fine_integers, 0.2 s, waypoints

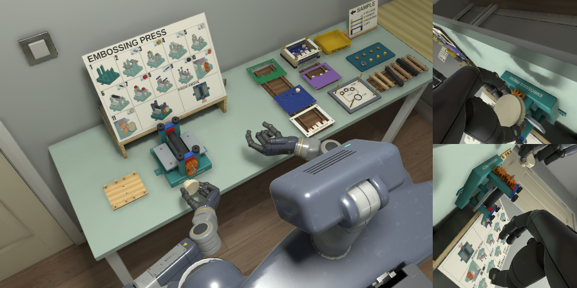R 501 -209 150, 100 4 1, -4 99 -9, 47, tips 15 15 124, 24 78 126, 7 78 125, -10 40 66, -21 39 59. L 453 63 86, 97 13 -20, -1 87 49, 47, tips 15 -14 124, 24 -76 125, 6 -77 125, -10 -42 56, -22 -42 51. Base. Camera -83 301 1124, 50 -30 -81, -52 -86 0
50108,-20936,14956,-1066,15606,-383,4745,1533,1537,12427,2391,7786,12567,658,7778,12543,-1004,4021,6628,-2119,3912,5948,45332,6290,8606,3472,17603,4661,4729,1510,-1441,12439,2395,-7636,12544,583,-7705,12530,-1036,-4214,5607,-2211,-4224,5059,0,0,0

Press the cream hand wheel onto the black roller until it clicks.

50112,-20924,14953,-1078,15611,-391,4710,1519,1559,12427,2382,7843,12582,661,7770,12544,-1011,4021,6567,-2098,3944,5912,45810,3193,8999,3937,15899,4228,3280,1727,-4129,11928,2218,-6275,12312,584,-6345,12205,-1056,-4233,5599,-2172,-4225,5041,-9,-4,-1
